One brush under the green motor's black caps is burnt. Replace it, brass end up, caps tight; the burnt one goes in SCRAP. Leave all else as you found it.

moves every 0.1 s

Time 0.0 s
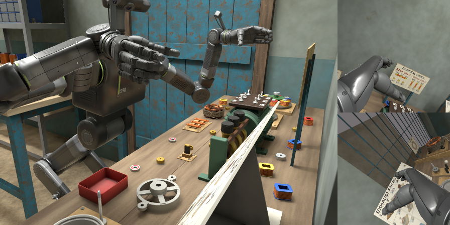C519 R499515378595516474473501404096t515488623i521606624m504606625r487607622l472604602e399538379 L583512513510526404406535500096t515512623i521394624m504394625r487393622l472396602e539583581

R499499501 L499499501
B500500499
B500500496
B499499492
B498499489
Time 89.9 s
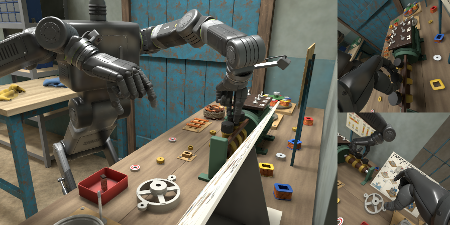C519 R481544390534594504589469467051t515502624i515591626m506544574r490541566l478539560e370533396 L548563430500600500498500400026t516475624i524434625m506434625r490460565l479461559e521503475

L500499501500520500500t502473491i498512496m499512495r500500497l501500497
L501499502500536501500t501473491i499513496m500512495r500500497e517480516
L500499502500550500500r500500497l501500497
L500499502499557500500r500500497e526475531
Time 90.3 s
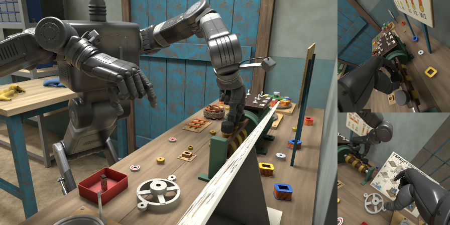C519 R481544390534594504589469467051t515502624i515591626m506544574r490541566l478539560e370533396 L548563429500600500446500416025t516474624i524435625m506434625r490460561l479461556e526495482

L500499503500558500500r500500497l500500498e529482535
L501499502500559500500r500499497l500500498e531489537
L501499502500558500500
L500499502500558500500r500499498l500499498
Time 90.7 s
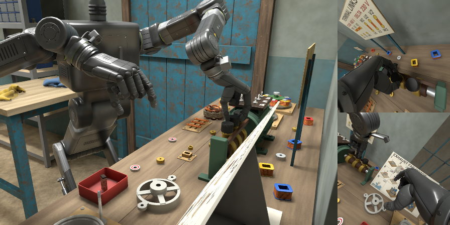C519 R481544390534594504589469467051t515502624i515591626m506544574r490541566l478539560e370533396 L548563429500600500402500483025t516474624i524435625m506434625r490459558l479461553e538489496

L500499503500558500500e524490543
L501499503500559500500
L501499503500557500500r499499499l500499499
L501499503500556501500e522508546
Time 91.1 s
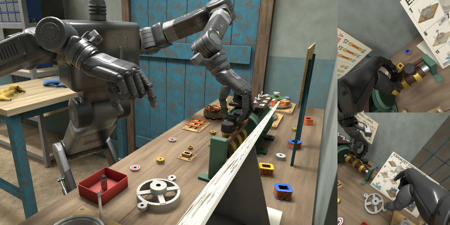C519 R481544390534594504589469467051t515502624i515591626m506544574r490541566l478539560e369533396 L548563429500600500420500560025t516474624i525435625m506434625r490459556l478459552e548488514

L501499503500553501500
L501499503499547500500i497513496r500498499l500499499
L501499503499540500500e509512520
L502499502500537501500
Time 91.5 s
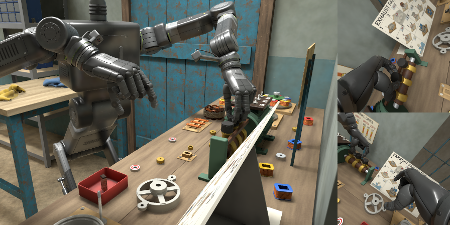C519 R481544390534594504589469467051t515502624i515591626m506544574r490541566l478539560e369533396 L548563430501600500473500596025t516473624i524434625m506433625r490457555l478458551e554492527

L502499501500535501500e509524510
L502499501500535501500e511537507
L502499501500536501500e509544502
L502499501500539501500e506548494
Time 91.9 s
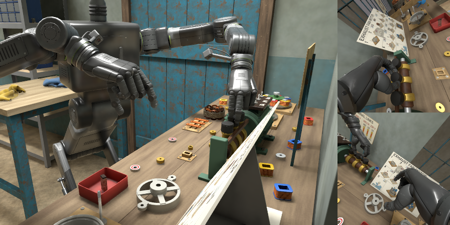C519 R481544390534594504589469467051t515502624i515591626m506544574r490541566l478539560e370534396 L548563430500600500523500597025t516473624i523434625m506433625r490457555l478458551e557504530

L502499501500543500500e501547483
L502499501500548500500
L502499501500554501500t500475492i498514496
L501499501500555501500
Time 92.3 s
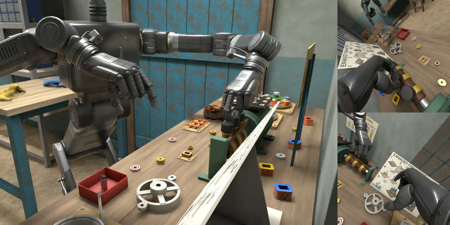C519 R481544390534594504589469467051t515502624i515591626m506544574r490541566l478539560e370534395 L548564430501600499580500560025t517473624i523433625m506433625r490457555l478458551e556519519

L501499501500544501500
L501499501501530501500
L500499501501516500500
L500499501501506500500
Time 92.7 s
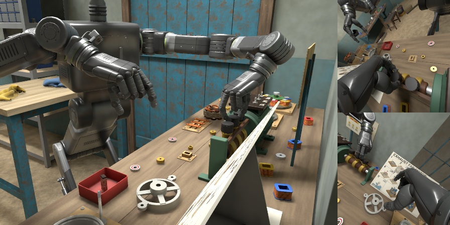C519 R481544390534594504589469467051t515502624i515591626m506544574r490541566l478539560e370534395 L548564430500600499597500526025t516473624i523434625m506433625r490457555l478458551e550520506

Lt499476491
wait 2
Lt499487497i499507498m500507498
Lt501500500i500500501m500501500
L501499501500498500500t500501500i500499500m500499500
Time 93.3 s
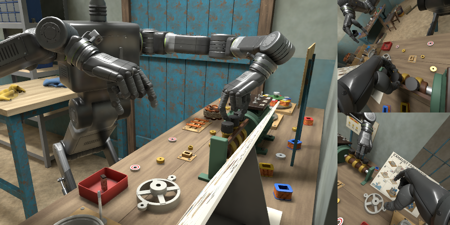C519 R481544390534594504589469467051t515502624i515591626m506544574r490541566l478539560e370534395 L548564430500600499597500525027t516474624i523433626m507433625r490457555l478458551e550520505

L501499501500497500500t500501500i500498500m500498500
L500499502501492500500t500501500
L500499501501483500500t500503500i500498500m500498500
L500498501500466500500t500504500i500496500m500496500e515498535
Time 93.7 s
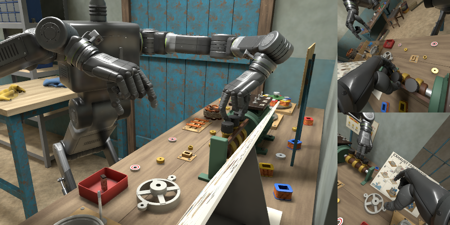C519 R481544390534594504589469467051t515502624i515591626m506544574r490541566l478539560e370534395 L548563430500600500593500537031t516476624i524430626m507430626r490457555l478458551e552520509

L500497502500452500500i500497500m500497500
L499496503499447500500m500499500r500501502l500501501e516488549
L499498502499449501500t499500500r500502504l501502504e510483539
L499499501499453501500t499500500r500501503l500501503
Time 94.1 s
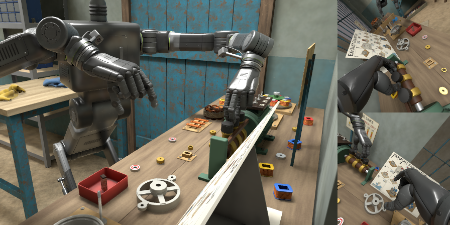C519 R481544391534594504589469467051t515502624i515591626m506544574r490541566l478539560e369533396 L549563430501600500548499587037t516479624i524427626m507427626r490458557l478459552e558516527

L499499500499457500500r500501506l501501505
L498500500500458500500r500501505l501501504
L499498500500458501500r500500504l501501504e498478500
L499498501500459500500r500500502
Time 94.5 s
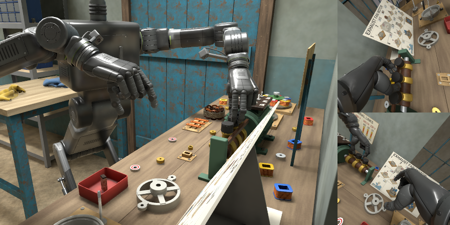C519 R481544390534594504589469467051t515502624i515591626m506544574r490541566l478539560e370533396 L548563430500600500491500600037t516479624i524427626m507427626r490459563l479461558e558508531

L499498501500459500500r500500502l500500502e495482487
L499499500500454500500
L500499500500448500500
L500500501500443500500r500501501e487493458
